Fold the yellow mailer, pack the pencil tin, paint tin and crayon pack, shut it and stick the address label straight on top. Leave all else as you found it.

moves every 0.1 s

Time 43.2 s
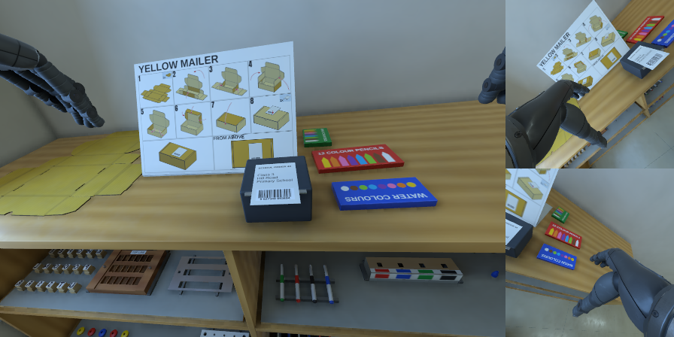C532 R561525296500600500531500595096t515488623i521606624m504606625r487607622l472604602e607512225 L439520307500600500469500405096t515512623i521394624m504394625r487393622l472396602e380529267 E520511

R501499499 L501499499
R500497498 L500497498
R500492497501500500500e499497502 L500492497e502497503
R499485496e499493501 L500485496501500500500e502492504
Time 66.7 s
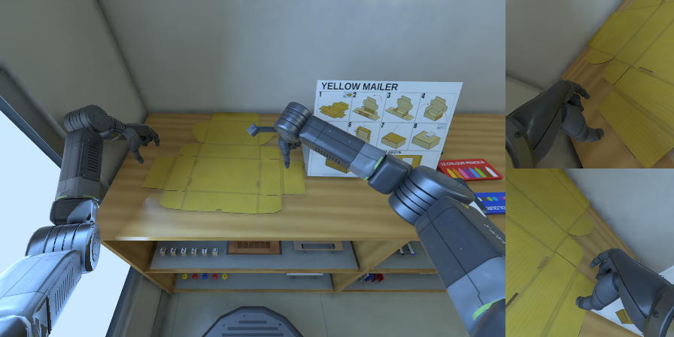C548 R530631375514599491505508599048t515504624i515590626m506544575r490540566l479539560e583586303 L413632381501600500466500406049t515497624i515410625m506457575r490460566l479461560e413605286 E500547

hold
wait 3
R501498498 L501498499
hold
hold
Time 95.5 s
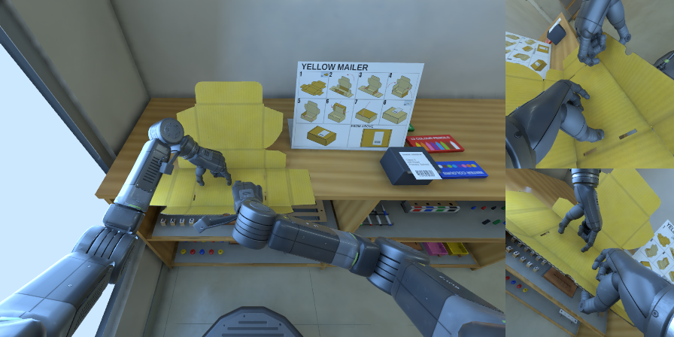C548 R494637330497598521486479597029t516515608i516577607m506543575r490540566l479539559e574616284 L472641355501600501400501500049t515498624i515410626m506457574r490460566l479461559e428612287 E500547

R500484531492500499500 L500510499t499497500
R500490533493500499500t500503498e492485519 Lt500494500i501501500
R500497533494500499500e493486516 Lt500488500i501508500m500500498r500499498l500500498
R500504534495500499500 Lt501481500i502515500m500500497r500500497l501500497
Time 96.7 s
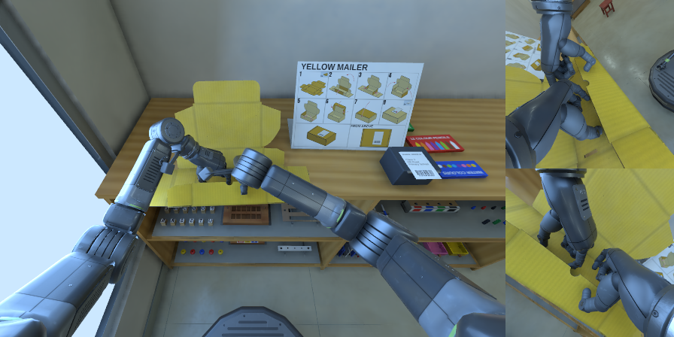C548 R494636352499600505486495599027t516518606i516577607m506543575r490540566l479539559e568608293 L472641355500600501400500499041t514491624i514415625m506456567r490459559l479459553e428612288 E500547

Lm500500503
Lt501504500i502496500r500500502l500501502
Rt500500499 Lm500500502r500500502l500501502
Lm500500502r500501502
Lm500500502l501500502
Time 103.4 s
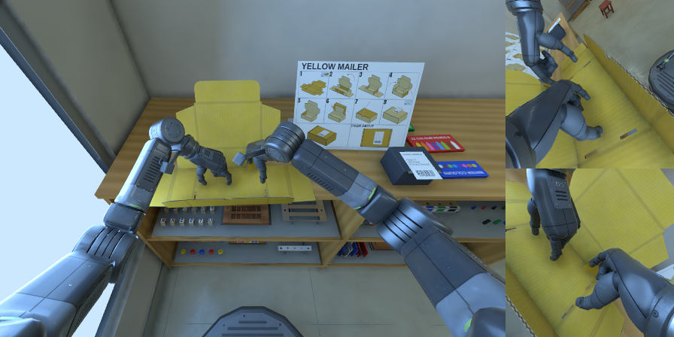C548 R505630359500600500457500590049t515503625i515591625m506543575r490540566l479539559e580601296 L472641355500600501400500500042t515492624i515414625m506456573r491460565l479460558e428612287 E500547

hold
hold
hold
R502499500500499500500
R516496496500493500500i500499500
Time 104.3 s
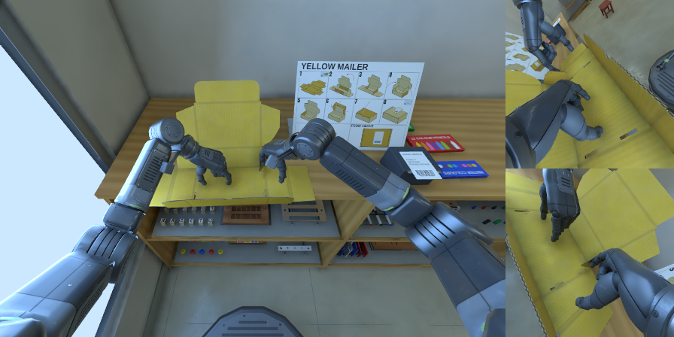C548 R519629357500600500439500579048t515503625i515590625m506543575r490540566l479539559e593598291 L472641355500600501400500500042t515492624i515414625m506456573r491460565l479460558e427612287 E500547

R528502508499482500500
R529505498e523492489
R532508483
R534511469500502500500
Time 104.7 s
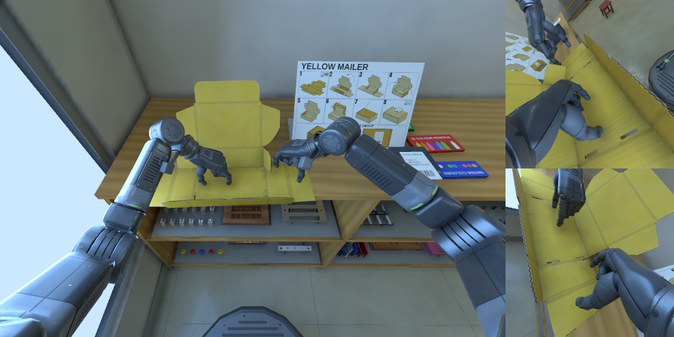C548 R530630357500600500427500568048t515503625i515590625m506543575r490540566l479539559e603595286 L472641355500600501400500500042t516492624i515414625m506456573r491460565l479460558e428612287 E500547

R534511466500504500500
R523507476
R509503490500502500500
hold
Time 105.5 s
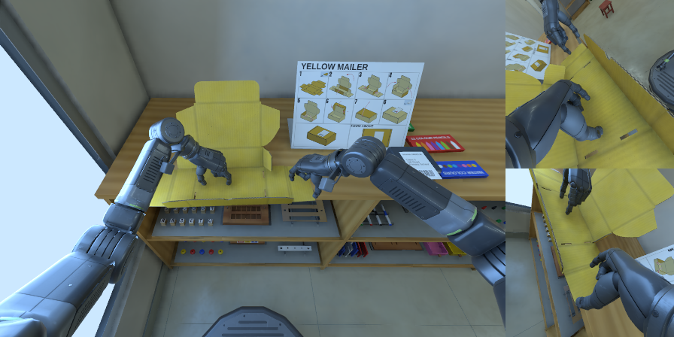C548 R541634346500600500430500572048t515503625i515590625m506543575r490540566l479539559e614595274 L472641355500600501400500500042t515492624i515414625m506456573r491460565l479460558e427612287 E500547

R506500444500502500500
R503500447500502500500
R491502460499502500500
R479503476499501500500
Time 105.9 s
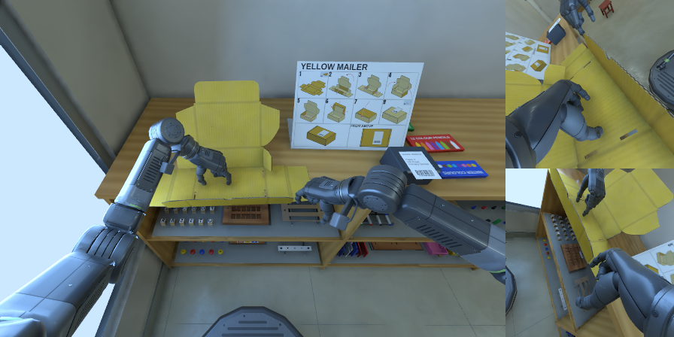C548 R543634326500600501432499573048t515503625i515590625m506543575r490540566l479539559e623594263 L472641355500600501400500500042t515492624i515414625m506456573r491460565l479460558e427612288 E500547

R476503498
R482499517500498499500
R488495533500496499500
R489492540500493500500
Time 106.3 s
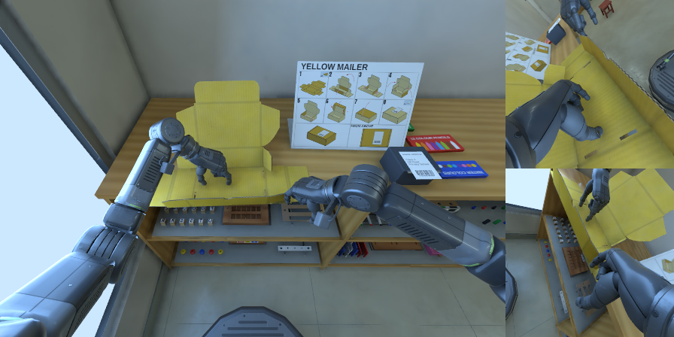C548 R535635326500600500431500573048t515503625i515590625m506543575r490540566l479539559e616598269 L472641355500600501400500500042t515492624i515414625m506456573r491460565l479460558e427612288 E500547

R484491540500489500500i500501500
R476491536500485500500
R466494527500483500500i499502500
R460497516500483500500i499503500
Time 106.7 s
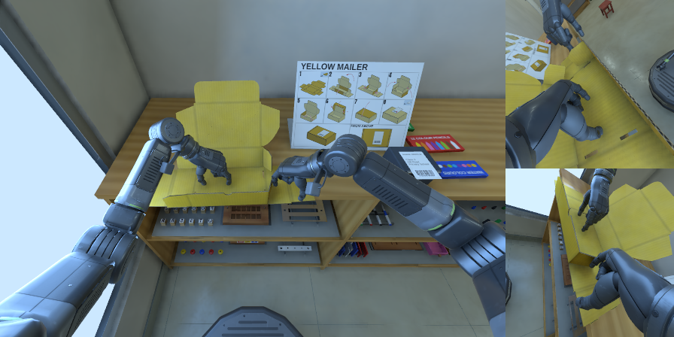C548 R526631342500600500418500558048t515503625i515589626m506543575r490540566l479539559e606597282 L472641355500600501400500500042t515492624i515414625m506456573r491460565l479460558e427612287 E500547

R458500501500483500500
R460502490501485500500i500502499
R474502490501490500500
R489501495i501501499
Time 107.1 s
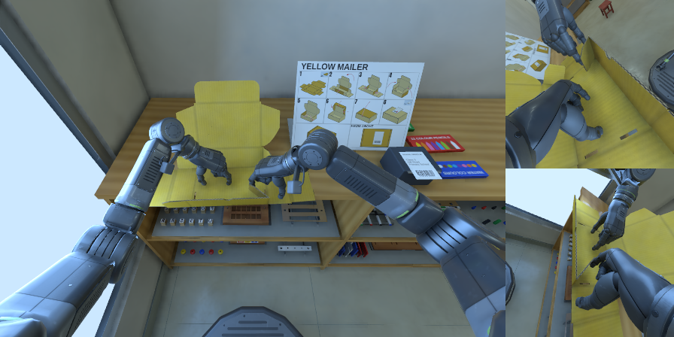C548 R511632340500600500408500540049t515503625i514591625m506543575r490540566l479539559e596599289 L472641355500600501400500500042t515492624i515414625m506456573r491460565l479460558e428612287 E500547

hold
hold
hold
Ri500500501
hold
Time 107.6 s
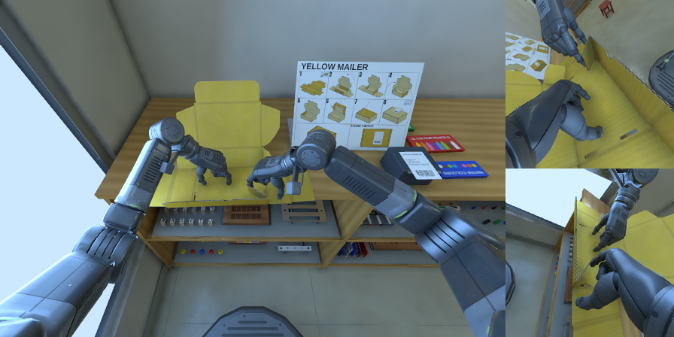C548 R511632340500600500408500539049t515503625i515592625m506543575r490540566l479539559e596599289 L472641355500600501400500500042t515492624i515414625m506456573r491460565l479460558e427612287 E500547

R502499501500501500500i500499501
R517498507500507500500
R534497512500514500500i501499500
R544498506499518500500i501499500e531493481
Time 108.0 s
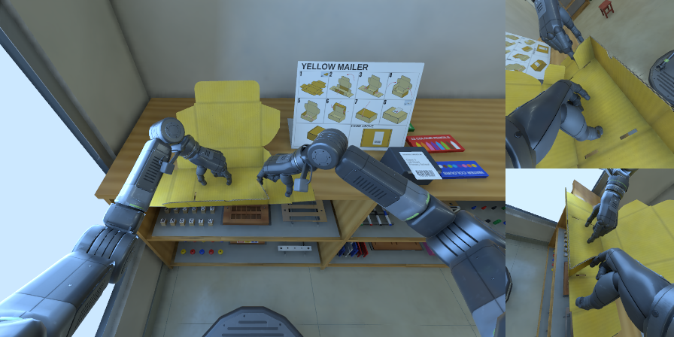C548 R520631343500600500414500551048t515503625i515590626m506543575r490540566l479539559e600598287 L472641355500600501400500500042t515492624i515414625m506456573r491460565l479460558e428612287 E500547

R542500495499518500500
R537501488500518500500i499500500
R532501487500518500500i499500500
R531501487500518500500
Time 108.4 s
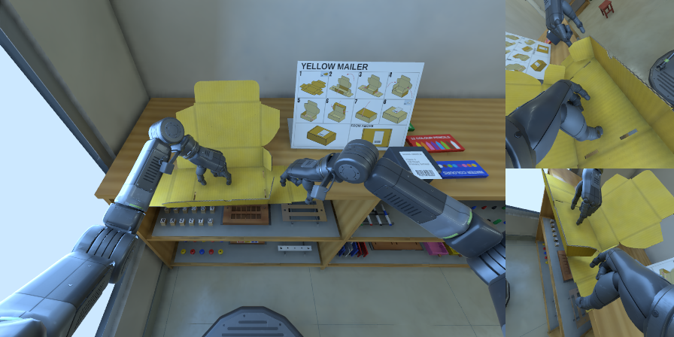C548 R533631339500600500427500568048t515503625i515590626m506543575r490540566l479539559e612596277 L472641355500600501400500500042t515492624i515414625m506456573r491460565l479460558e427612287 E500547

R528502488500517500500
R518501492500511499500
hold
hold
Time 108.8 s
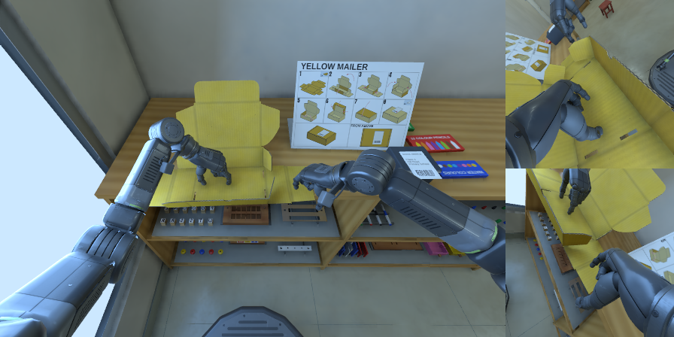C548 R541632336500600500439500579048t515503625i515590626m506543575r490540566l479539559e618595270 L472641355500600501400500500042t515492624i515414625m506456573r491460565l479460558e427612287 E500547

R499500501500500500500
hold
hold
R501504502505504503500t500502498i500496493
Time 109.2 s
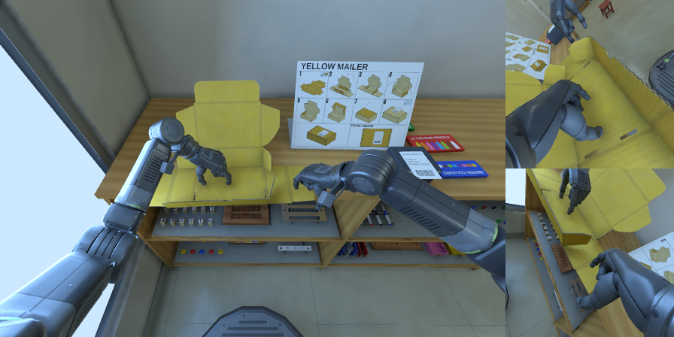C548 R541632336500600500439500579048t515503625i515590626m506543575r490540566l479539559e618595270 L472641355500600501400500500042t515492624i515414625m506456573r491460565l479460558e427612287 E500547

R504510504511508507500t500506492i500490485
R506514504514511509500t501511484i501489483
R506514504515511509500t501510484i501497492
R505515504515511508500t500503492i501497496
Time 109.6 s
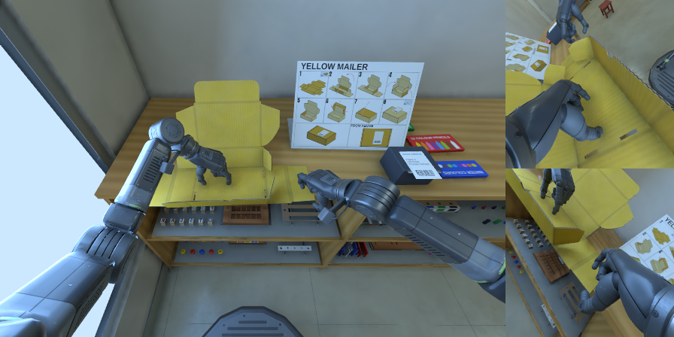C548 R544637338489597520453477585031t516515609i516579610m506543575r490540566l479539559e620599259 L472641355500600501400500500042t515492624i515414625m506456573r491460565l479460558e427612287 E500547

R505517505515511508500t499500499i500501500
R504521506515510508500t500505500i501494498m500500498r500500499l500500499
R503523509514509506500t500502498i500499499m500500499r499500500l501500500
R501517516509506503500t500505499i500496499r500500499
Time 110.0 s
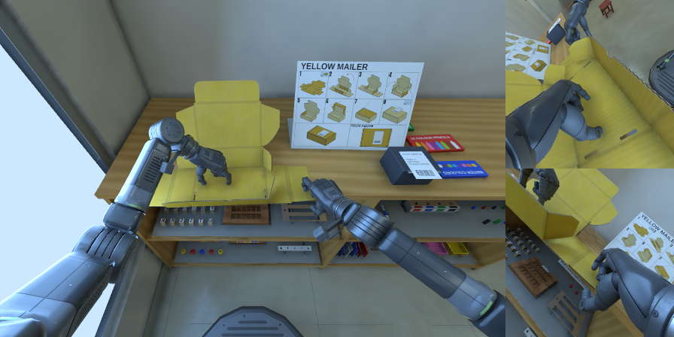C548 R545645342484590540467457584026t516518608i516575608m506543573r490540566l479539559e616609247 L472641355500600501400500500042t515492624i515414625m506456573r491460565l479460558e427612288 E500547

R498507523t500499499i500501500m500500501r500500501l500500501
R496491523501499500500t500499499i500501500
R495479518500497500500
R492467513500494500500
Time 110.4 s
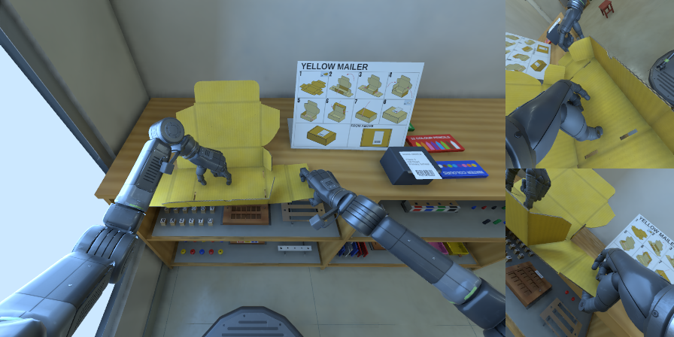C548 R544641350483589542466455583028t516517607i516576608m506543574r490540566l478539560e614611252 L472641355500600501400500500042t515492624i515414625m506456573r491460565l479460558e427612287 E500547

R487459510499491499500
R481456508499490499500
R475457507499491499500e503478532
R469461504499491500500
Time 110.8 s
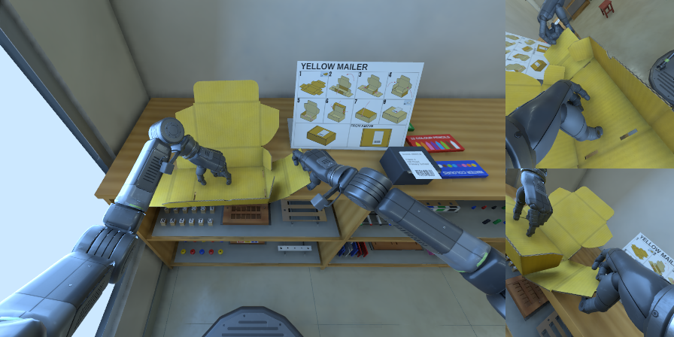C548 R536624353479590539456456578028t516517607i516576608m506543574r490540566l478539560e616602263 L472641355500600501400500500042t515492624i515414625m506456573r491460565l479460558e427612287 E500547

R464465501499491500500t500501500
R460471498499491500500
R457476498499491499500
R455483498499493499500t501501499
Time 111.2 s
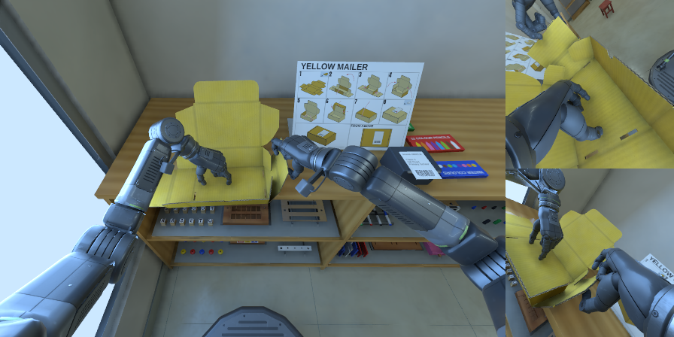C548 R520614352475590534446457573027t515517607i516576608m506543574r490540566l478539560e611599275 L472641355500600501400500500042t515492624i515414625m506456573r491460565l479460558e427612287 E500547

R453488498499495500500
R454494497
R458499498500499500500
R465505499
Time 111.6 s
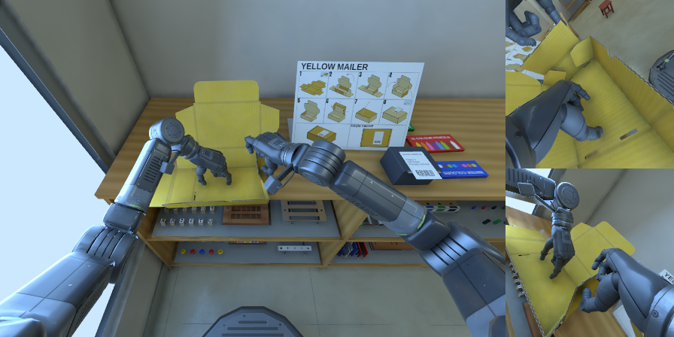C548 R505612351474591533444458571026t516518606i516576608m506543574r490540566l478539560e597603284 L472641355500600501400500500042t515492624i515414625m506456573r491460565l479460558e427612287 E500547

R472508499
R478512499t501499500
R481513499
R489509500t502499500
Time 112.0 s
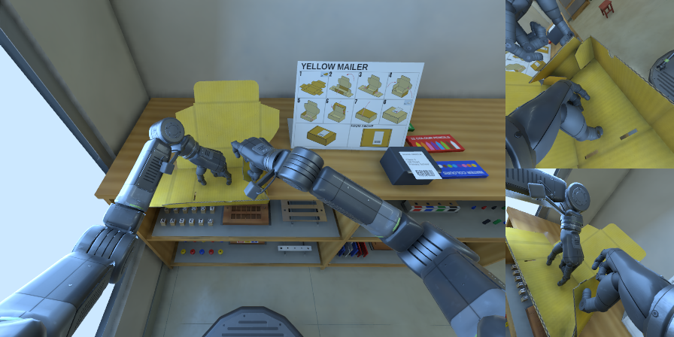C548 R495616351474591533443458571027t515518606i516576608m506543574r490540566l478539560e589607286 L472641355500600501400500500042t515492624i515414625m506456573r491460565l479460558e427612287 E500547

R495504500
Rt502499500
hold
hold
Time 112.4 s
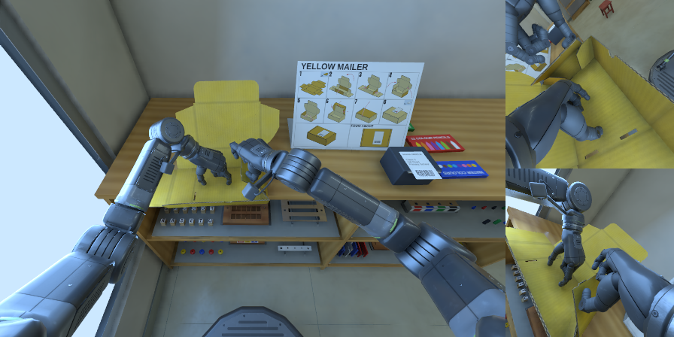C548 R494617351474591533443458571027t516518606i516576608m506543574r490540566l478539560e588608286 L472641355500600501400500500042t515492624i515414625m506456573r491460565l479460558e427612287 E500547

hold
hold
hold
hold
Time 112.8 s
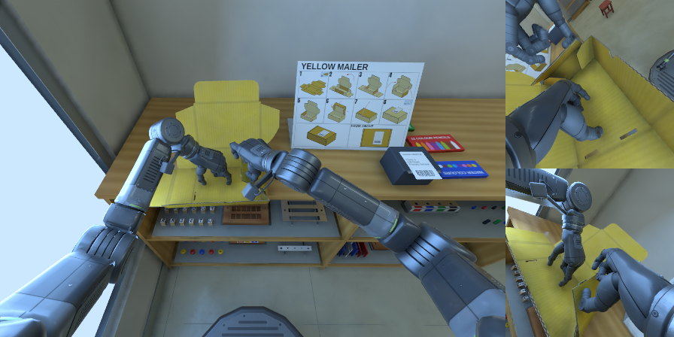C548 R494617351474591533443458571027t516518606i516576608m506543574r490540566l478539560e588608286 L472641355500600501400500500042t515492624i515414625m506456573r491460565l479460558e427612287 E500547

Rt501498500
hold
hold
hold
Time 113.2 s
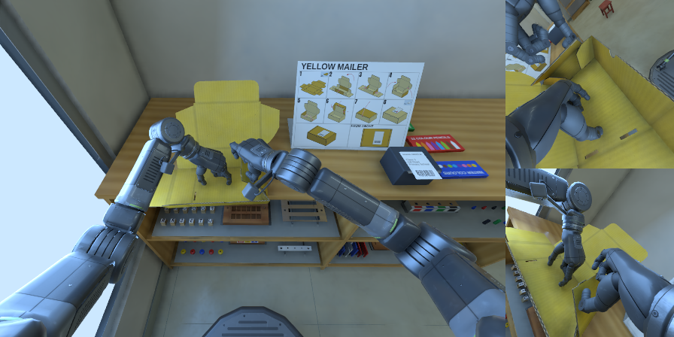C548 R494617351474591533443458571027t516517606i516576608m506543574r490540566l478539560e589608286 L472641355500600501400500500042t515492624i515413625m506456573r491460565l479460558e428612287 E500547

hold
hold
hold
hold
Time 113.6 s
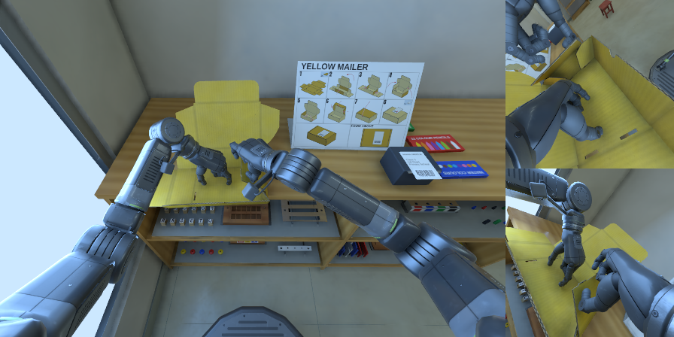C548 R494617351474591533443458571027t516517606i516576608m506543574r490540566l478539560e588608286 L472641355500600501400500500042t515492624i515413625m506456573r491460565l479460558e428612287 E500547

R520492501
R540486502
R554487503t500499500e548478485
R555497503500501500500
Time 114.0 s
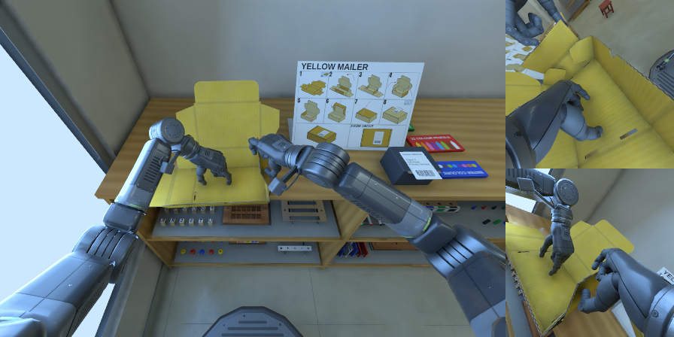C548 R510613351474591533444458571028t517517607i516576608m506543574r490540566l478539560e600603283 L472641355500600501400500500042t515492624i515413625m506456573r491460565l479460558e428612287 E500547

R555506504500504500500
R552511502500506500500
R547499497501507501500t499501500
R540487492501506500500
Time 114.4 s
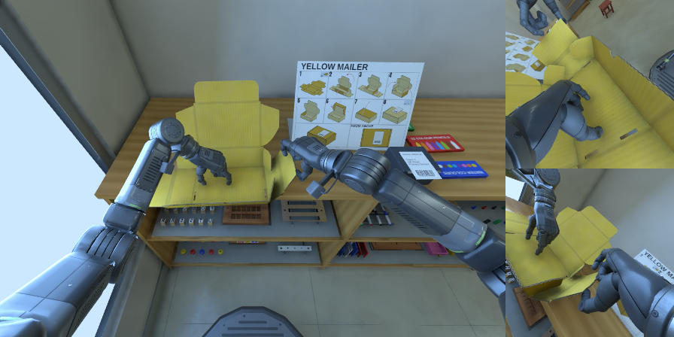C548 R530614351476590536450456575028t516517607i516576608m506543574r490540566l478539560e615598271 L472641355500600501400500500042t515492624i515413625m506456573r491460565l479460558e427612287 E500547

R525486494500504500500
hold
hold
hold
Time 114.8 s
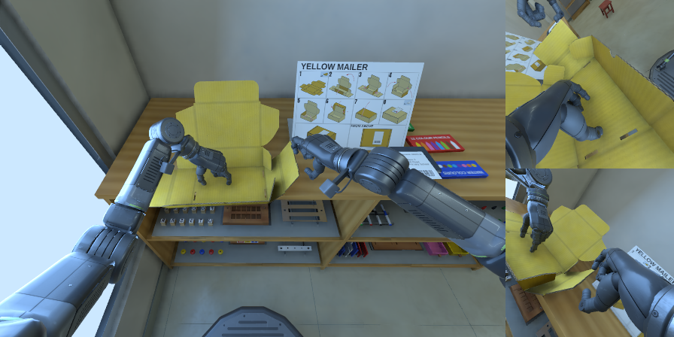C548 R535611350476590536452457576027t516517607i516576608m506543574r490540566l478539560e619594268 L472641355500600501400500500042t515492624i515414625m506456573r491460565l479460558e427612287 E500547

hold
R500493496495496495500t500498500i500503500 L497501499499499500500
R501487491490492491500t499492508i499508508 L497492500
R502482489487490489500t500489514i499513517 L498483501499498500500
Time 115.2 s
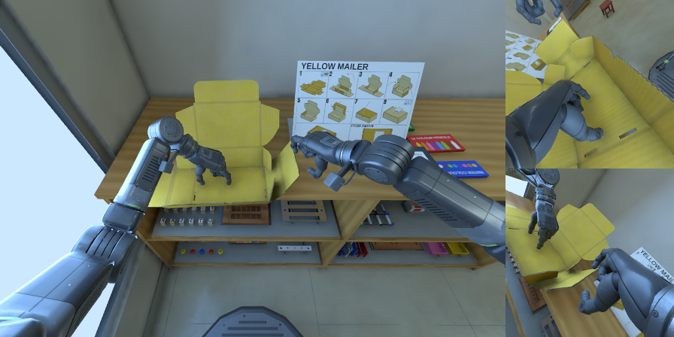C548 R536609347481594527444467576035t515512612i515582614m506543574r490540566l478539560e620590270 L472639354500600500400500499047t515495624i516411625m506456573r491460565l479460558e427611287 E500547

R502483487486490489500t498489515i499507515 L500476502500498500500t500502500i499499500m500500502r500500501l500500501
R502483486487490489500t500494509 L500475501500498500500t500501500i499499500e503494506
R501483487488489489500t502497504i500501502 L499476501500498500500l500501501e503495506
R498486491489488490500t501500501 L496477501500498500500
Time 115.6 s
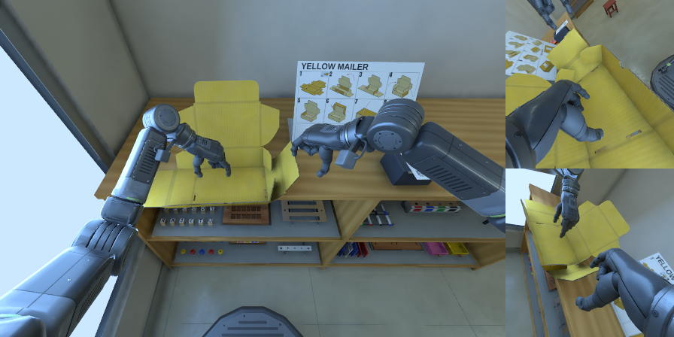C548 R537602342494599508430490570047t516504624i515589625m506543574r490540566l478539560e619581278 L472630355500600500400500496048t515496624i515410625m506456574r491460566l479461559e428609289 E500547

R493489495491486492500t500499500 L492479501500497500500
R487493501494484495500 L488481499500497500500
R482497505497483497500 L486483498500497500500
R478500508499482498500 L484485498500497500500e486493500
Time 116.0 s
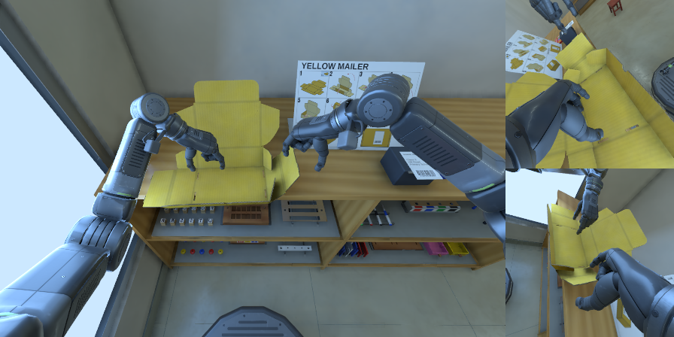C548 R533600342499600500417499556049t516503624i515590625m506543574r490540566l478539560e613578287 L468623355500600500400500492048t515496624i515410625m506456574r491460566l479461559e426607290 E500547

R476501510500481499500 L482485498500497500500e480491500
R475502511500480500500 L481486498500497500500e480491499
R475503511500480500500 L481487497500497500500e481492498
R475503511500481500500 L480487497500496500500e479491497
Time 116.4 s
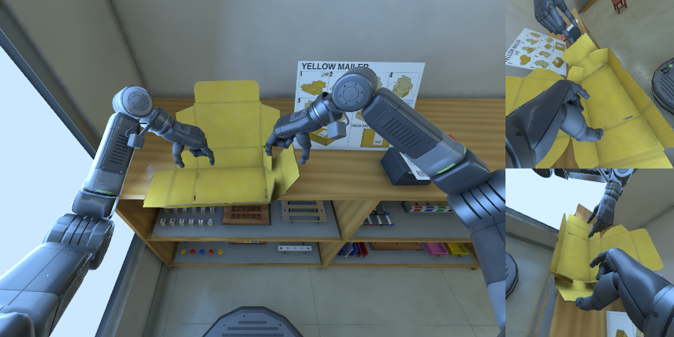C548 R522602347500600499404500528049t515503624i515590625m506543574r490540566l478539560e603579295 L460617355500600500401500487048t515496624i515410625m506456574r491460566l479461559e418604290 E500547

R474504512501482500500 L477488497500495500500e479492496
R471509512501484500500 L467492497500492500500
R467514512500487500500 L457497497500489500500
R464518512500489500500 L449502496500486500500
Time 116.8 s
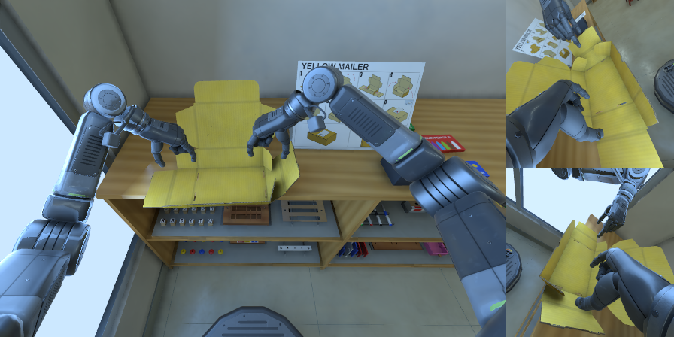C548 R510606352500600499400500507049t516503624i515590625m506543574r490540566l478539560e590579302 L445615354500600500403500475048t515496624i515410625m506456574r491460566l479461559e409602286 E500547

R462521512501491500500 L446504496500484500500
R465525511501492500500 L449504496500485500500
R470530509500493500500 L455504496500487500500
R481540506 L471502497500492500500
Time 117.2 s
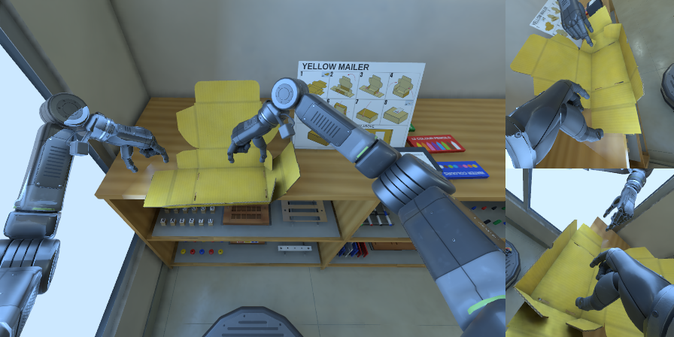C548 R497617356501600499400501496049t515503624i515590625m506543574r490540566l478539560e575582307 L426617352500600500410500457048t515496624i515410625m506456574r491460566l479461559e400602277 E500547

R492548502501498501500e488518496 L487500498500496500500
R499551500 L498499499
R501550499 L501499499500499501500
R501539499
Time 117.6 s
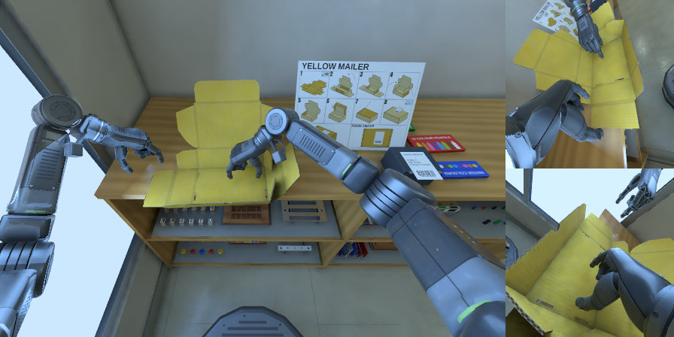C548 R495638357500600499400500495049t516503624i515590625m506543574r490540566l478539560e571590304 L424617352500600500411500455048t515496624i515410625m506456574r491460566l479461559e398602276 E500547

R501527499
R501513499
hold
Rt499502501
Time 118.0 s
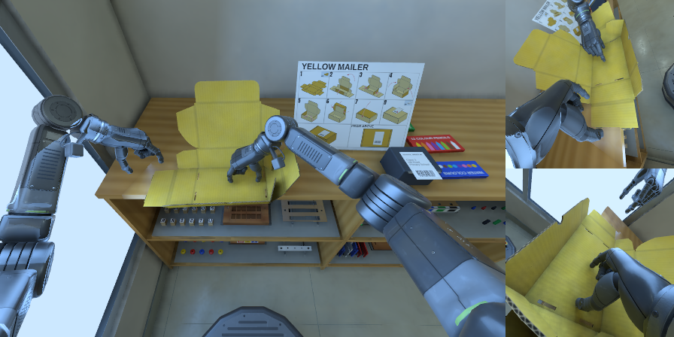C548 R495641358499600500400499495050t515502624i515589625m506543574r490540566l478539560e569592304 L424617353500600500411500455048t515496624i515410625m506456574r491460566l479461559e398602277 E500547

L501499501
R502508499t499503501
Ri501502500
hold
Rt499504500i501503500 L502498501
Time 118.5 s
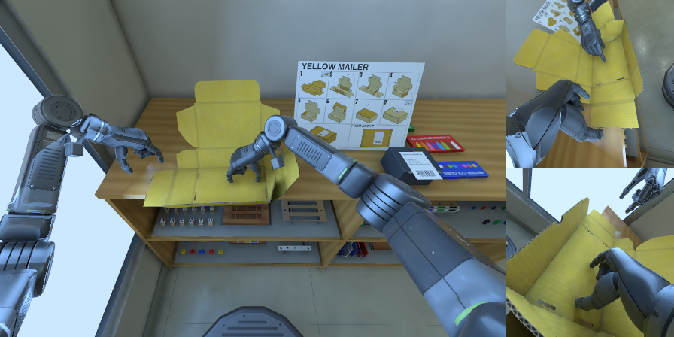C548 R495641358500600500400500495049t516502625i515589625m506543574r490540566l478539560e569592304 L424617353500600500411500455048t515496624i515410625m506456574r491460566l479461559e398602277 E500547

hold
Rt498504500i500503500
hold
Rt498504500
hold
Rt498505500 L498507507500499500500
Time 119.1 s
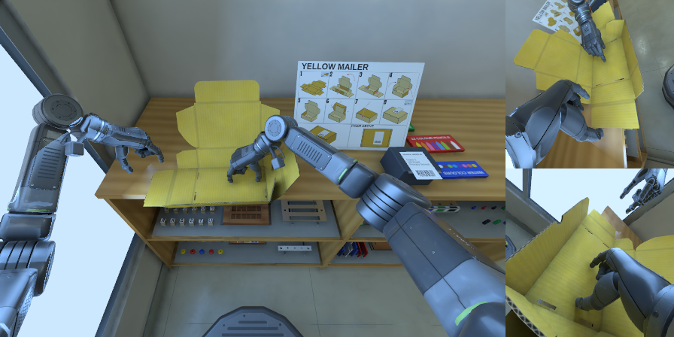C548 R495641358499600500400499495049t516502624i515590625m506543574r490540566l478539560e569592304 L424617353500600500411500455048t515496624i515410625m506456574r491460566l479461559e398602277 E500547

L493522520500496500500
Ri500503500 L491531534500495500500
Rt497505501 L494528544
L498520548500500500500
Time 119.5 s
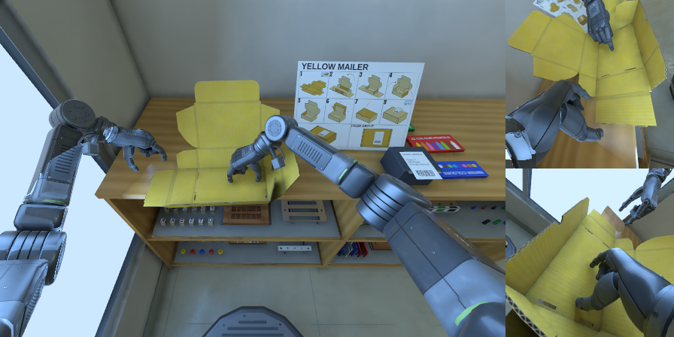C548 R495641358499600500400499495049t515503624i515590626m506543574r490540566l478539560e569592304 L422626362500600499413500451048t515496624i515410625m506456574r491460566l479461559e402600283 E500547

L500514546500502500500
Ri500503499 L502512541501503501500
L514510528501504501500
Rt497506500 L527510512501505501500
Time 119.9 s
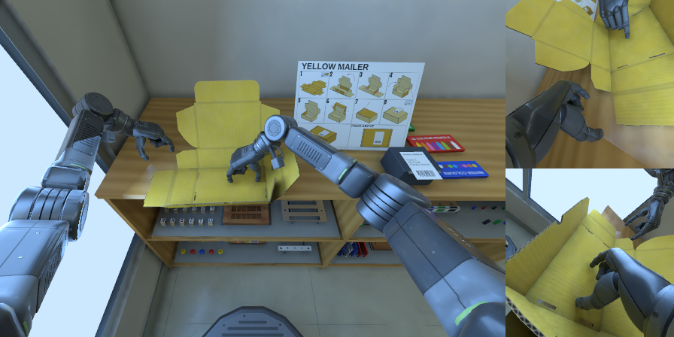C548 R495641358500600500400500495049t516503625i515590625m506543574r490540566l478539560e569592304 L423633380501600499411500454048t515496624i515410625m506456574r491460566l479461559e413588298 E500547

L525507489
Ri500503500 L514504469
L508496458501494500500
L512488458500487500500i501500500
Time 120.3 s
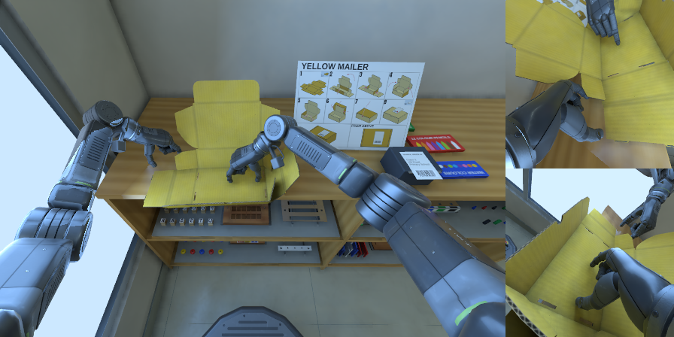C548 R495641358500600500400500495049t516503624i515591625m506543574r490540566l478539560e569592304 L429635374500600500410500456048t515496624i514410625m506456574r491460566l479461559e409600288 E500547

Ri500502500 L518486464499483500500
Rt496506500 L521488473499481499500
L522491480500481499500
L522493485500481500500
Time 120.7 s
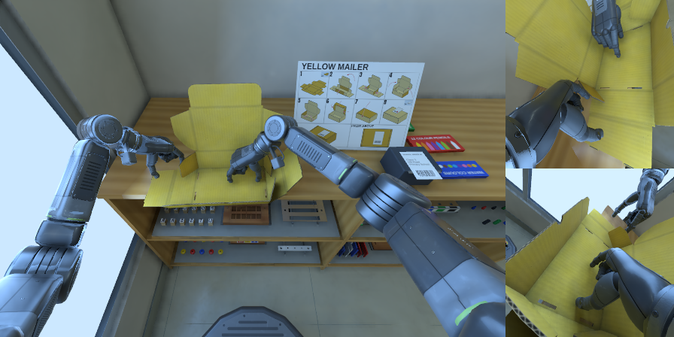C548 R495641358500600500400500495049t515503624i515591625m506543574r490540566l478539560e569592304 L437630360500600500426500433048t515496624i515410625m506456574r491460566l479461559e406610276 E500547

L524494488500482500500
L525496490499482500500
Rt497506500 L531497493500482500500i501499500
Ri500502501 L537499497500482500500e526513502
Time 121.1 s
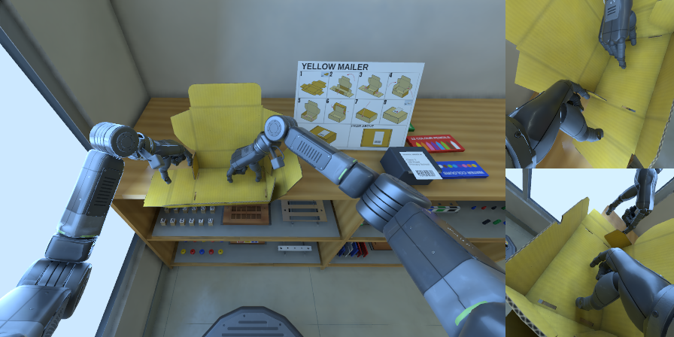C548 R495641358500600500400500495049t515503624i515591625m506543574r490540566l478539560e569592304 L445628356500600500443500418048t515496624i515410625m506456574r491460566l479461559e410615272 E500547

L541503505500482500500i501498501
Rt498506500i501501500 L540507512500484500500
Rt499505500i501503500 L527505511500489500500
Rt500509500i501494500m500500499r500500498l501500499 L512502506
